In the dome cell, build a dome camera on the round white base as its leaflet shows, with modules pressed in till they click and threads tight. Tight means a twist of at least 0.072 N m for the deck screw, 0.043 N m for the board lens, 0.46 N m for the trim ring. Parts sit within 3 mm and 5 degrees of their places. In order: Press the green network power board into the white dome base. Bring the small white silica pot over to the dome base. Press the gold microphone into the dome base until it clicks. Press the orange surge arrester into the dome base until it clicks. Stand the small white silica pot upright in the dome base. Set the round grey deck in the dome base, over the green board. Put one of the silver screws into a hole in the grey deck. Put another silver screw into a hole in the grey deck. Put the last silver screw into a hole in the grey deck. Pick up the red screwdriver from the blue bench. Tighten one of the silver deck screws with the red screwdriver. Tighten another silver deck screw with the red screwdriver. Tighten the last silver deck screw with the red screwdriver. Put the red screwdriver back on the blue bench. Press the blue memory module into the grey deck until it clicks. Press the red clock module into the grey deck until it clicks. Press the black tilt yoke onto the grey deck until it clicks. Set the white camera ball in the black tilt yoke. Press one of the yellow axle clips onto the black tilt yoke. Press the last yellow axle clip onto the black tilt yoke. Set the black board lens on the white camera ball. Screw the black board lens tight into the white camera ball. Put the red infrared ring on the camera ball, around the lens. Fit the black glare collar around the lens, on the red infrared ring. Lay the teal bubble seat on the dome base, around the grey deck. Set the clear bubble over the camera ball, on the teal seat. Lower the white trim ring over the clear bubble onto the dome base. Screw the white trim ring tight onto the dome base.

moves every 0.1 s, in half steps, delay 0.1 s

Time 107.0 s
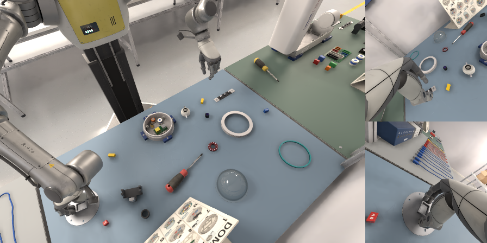C555 R403670282500600500408500460042t514521634i526579636m507580635r489543572e365571329 L523638414500600500443500582014t515471634i516427635m507453580r489457571e538530493

Rt501504500i500494500m500495500
Ri500499500m500495500
Rt501504500m500501500
Rt500499500i500498500m500499500
Rt500506499i499493499m500496499r500500499
Rt501511498i499490498m500491498r500500497
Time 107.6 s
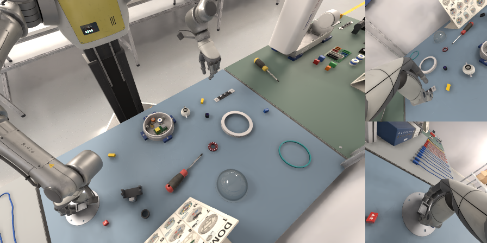C555 R403670282500600500408500460035t514525634i526577636m507577636r489543572e365571329 L523638414500600500443500582014t515471634i516427635m507453580r489457571e538530493

Rt501517496i499489497m500491497
Rt501517496r500500497
Rt501518496i499490498m499492497r500500497
Rt501517496r500500497
Rt501517496r500500497
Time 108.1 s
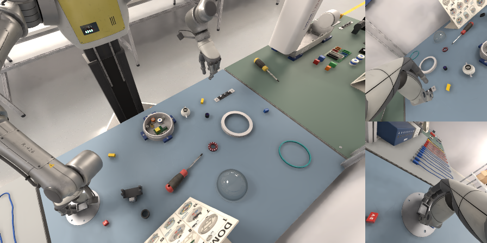C555 R403670282500600500408500460032t515526634i526574636m507574635r489543567e365571329 L523638414500600500443500582014t515471634i516427635m507453580r489457571e538530493

Rt501517496r500501497
Rt501517496r500501497
R498494502t501517496r500501497
R498486502t501517496r500501497
R500470506t501518496
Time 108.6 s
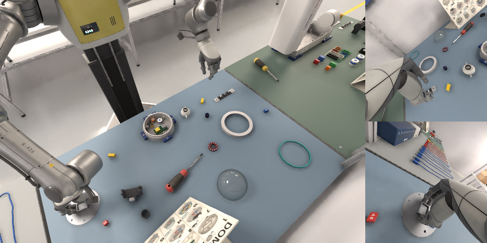C555 R403669282500600500408500460032t515526634i526574636m507574635r489544563e364571329 L523638414500600500443500582014t515471634i516427635m507453580r489457571e538530493

R506452510t501518496r500501498
R518446528500498500500t501518496r500502499
R538450556500496500500t501518496
R558464580502494500500t501517496
R568476592502494500500t501517496
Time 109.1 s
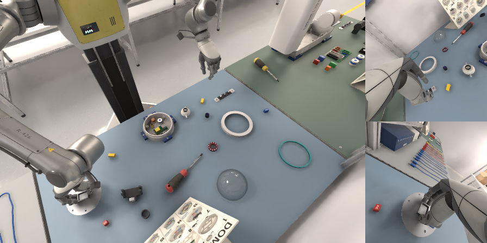C555 R408658290500600499409500458032t515526634i526574636m507574635r489547560e363563329 L523638414500600500443500582014t515471634i516427635m507453580r489457571e538530493

R572486598500494500500t501518496
R572494600500494500500t501518496
R574498600502494500500t501518496
R572498600502494500500t501518496
R572498600502492500500t501518496
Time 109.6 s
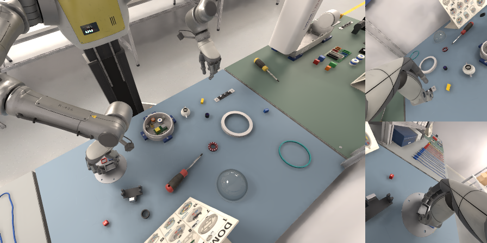C555 R428656315500600499412500453032t515526634i526574636m507574635r489547560e376561331 L523638414500600500443500582014t515471634i516427635m507453580r489457571e538530493

R570500600502492500500t501518496m500492498
R570498598500494500500t501518496e582510532
R572498598500494500500t501518495
R570498596502492500500t501518495
R568500594502492500500t501518495
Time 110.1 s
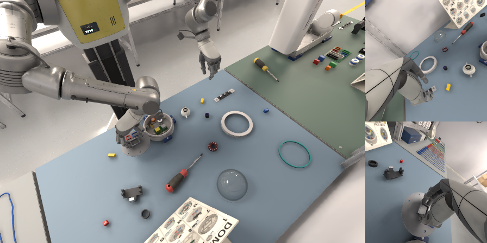C555 R449656344500600500416499446031t515526634i526574636m507574636r489547560e400564341 L523638414500600500443500582014t515471634i516427635m507453580r489457571e538530493

R562498588500494498500t500517495
R554498578500494498500t500517495
R544498564t500517495
R534498550502496500500t500517496
R524498536t500517496
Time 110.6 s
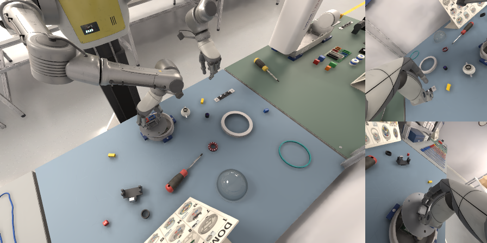C555 R463656361500600500418500443032t515526634i526574636m507574636r489547560e413567350 L523638414500600500443500582014t515471634i516427635m507453580r489457571e538530493

R514500524t500517496
R506500512t500518496
R500498504500498498500t500518496
Rt500518496
Rt500518495
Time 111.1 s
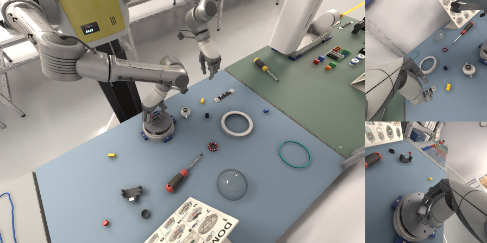C555 R466656366500600500419500442032t515526634i526574636m507574636r489547560e417568353 L523638414500600500443500582014t515471634i516427635m507453580r489457571e538530493

Rt500518495
R498498502t500518495
Rt500517496
R496506500t500517496
R494522500498496500500t500517496
R494530500498494500500t500518496
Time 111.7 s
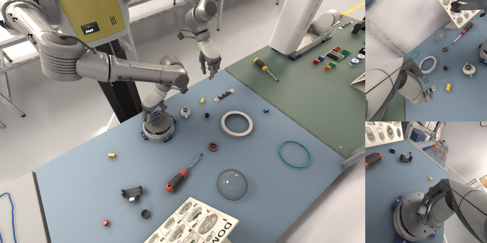C555 R466657366500600500419500442032t515526634i526574636m507574636r489547560e417569353 L523638414500600500443500582014t515471634i516427635m507453580r489457571e538530493

R494524500t500518496
R496516500t500518496
R498512502t500518495
R498508502t500518495
Rt500518495
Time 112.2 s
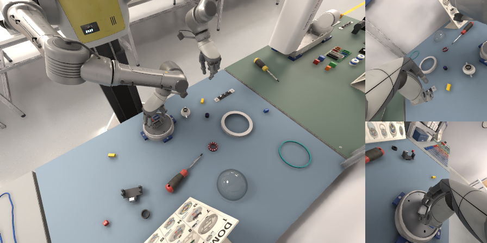C555 R465663365500600499420500440032t515526634i526574636m507574636r489547560e418572354 L523638414500600500443500582014t515471634i516427635m507453580r489457571e538530493

Rt500517496
Rt500517496
Rt500517496
Rt500517496
Rt500517496
R498500502t500509498i499495499m500496499
Rt500500499i500499500m500499500
Rt500499500i500501500m500501500
hold
Rt500499500i500501500m500501500
Ri500501500m500501500
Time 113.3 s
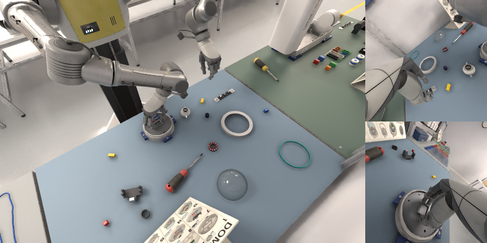C555 R466664366500600499420499440035t514524634i526576636m507576636r489547560e418573355 L523638414500600500443500582014t515471634i516427635m507453580r489457571e538530493

Rt499495500i500505500m500505500
Rt499496500i500507499m500507499r500498505
Rt500498500
Rm499504500r500499506
R498498500i500499500m500500501r500499506
Rm500498500r500499505
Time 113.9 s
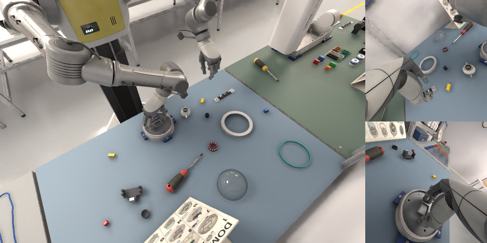C555 R466664366500600499420500439046t514521634i526583635m507583635r489545567e418573355 L523638414500600500443500582014t515471634i516427635m507453580r489457571e538530493

Rt500502500i499500500m500499500r500499504
Rt501508499i499497500m500497499r500499500
Rt501514498i499494499m500495499r500500497
Rt500498500i500499500m500499500r500500501
Rt499493501m500501501r500500502
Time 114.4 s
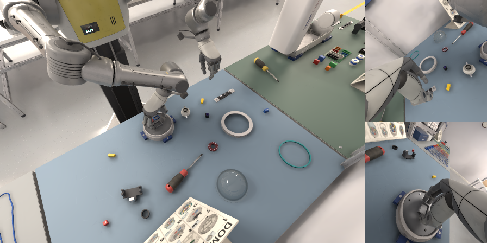C555 R466664366500600499420500439035t515528633i525579635m507579635r489544569e418573355 L523638414500600500443500582014t515471634i516427635m507453580r489457571e538530493

Rt498491501m500502501
Rt499496500
R496500500t500499500
R496500498
hold
R496498500m500501500
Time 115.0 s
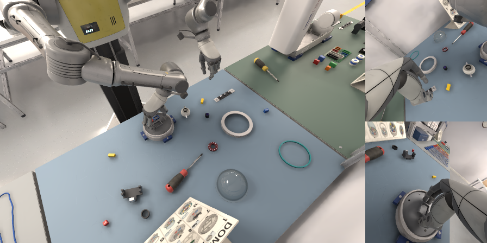C555 R466664366500600499420500439044t514520634i525581635m507580635r489544571e418573355 L523638414500600500443500582014t515471634i516427635m507453580r489457571e538530493

Rt500501500
L500500502t500499500i500502500
R496486500 L512506506500496498500t501496500i500505500
R494472500498498500500 L528516510500492500500i500505500
R484458492500490500500 L548530516500488500500t500501500i500501500
R468454484500480500500 L566540520500484500500t500492498i501509497m500500499r500500499e510534516
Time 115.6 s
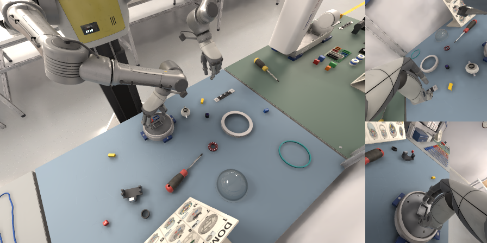C555 R465661365500600499421499439044t514521634i525581635m507581635r489544571e417571354 L526640415500600500441500581009t516468634i517431636m507453580r489457571e539531494

R446458470500466500500 L574544524500480500500t500500501i500501500m499500500r500500501e512542522
R426464460500454500500 L574544524500480498500t500498500i500503500r500500501
R418470456502448502500 L566540522500482498500t500491497i501510497m500500498r500500498
R416474454500448502500 L556536518500484498500t500501500i500498500m500500501r500500499
R416478454500448502500 L546528516498488498500t499502501m500500501r500500501
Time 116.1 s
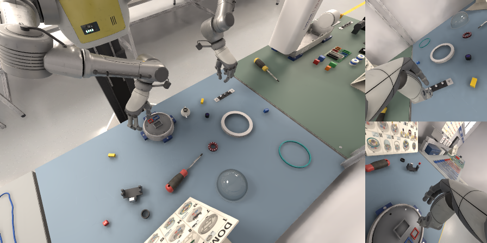C555 R449651356501600499449500414044t514521634i525581635m507581635r489544571e398553341 L546653421499600501428499569000t517461633i518441633m507453579r489457570e541540498

R416478454500446502500 L536520512498490498500r500500501
R416478456500446502500 L522512510i499497501r500500501
R418478456500448500500 L510506504500496500500
R416478454502448500500 L504500502
R416478454500448502500
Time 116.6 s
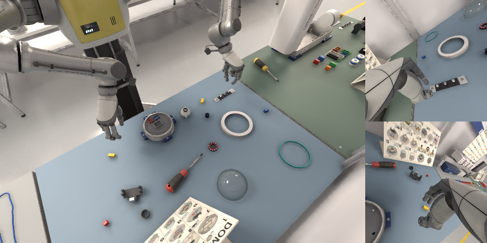C555 R430646345501600499492500400044t514521634i525581635m507581635r489544571e375542334 L554657423499600500423500564007t516466634i517433635m507453580r489457571e542543498

R416478456500448502500 L498496502500500498500
R420480458500450500500 L498498502
R428480462500454500500e368466522
R434484466500460500500e388472528
R448486472500468500500
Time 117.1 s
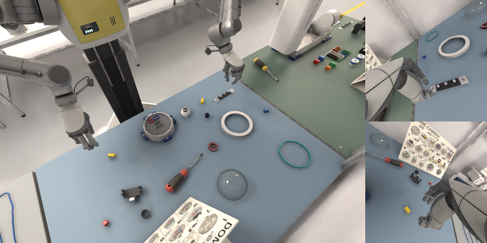C555 R409641333500600500538500407044t514521634i525581635m507581635r489544571e339532335 L554657423500600500423500564007t516466634i517433635m507453580r489457572e542543499

R460488478500474500500e424496522
R474492486500482500500e444506516
R482496492500490500500e466510510
hold
hold
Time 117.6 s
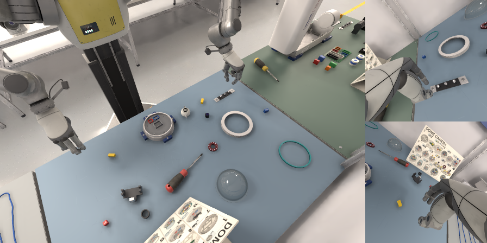C555 R400639328500600500557500418044t514521634i525581635m507581635r489544571e320530341 L554657423500600500423500564007t516466634i517433635m507453580r489457572e542543498

R500498502
hold
hold
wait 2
R500500502
hold
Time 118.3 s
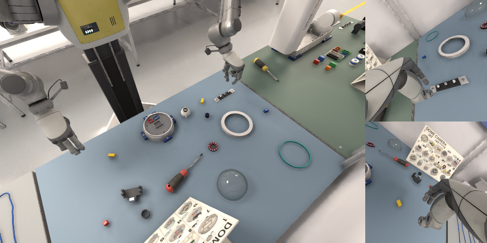C555 R400639328500600500557500418044t514521634i525581635m507581635r489544571e319530341 L554657423500600500423500564007t516466634i517433635m507453580r489457572e542543499

hold
R498498502
hold
L496506494
L494522478
L494536472e508526448
L496542478e506526448
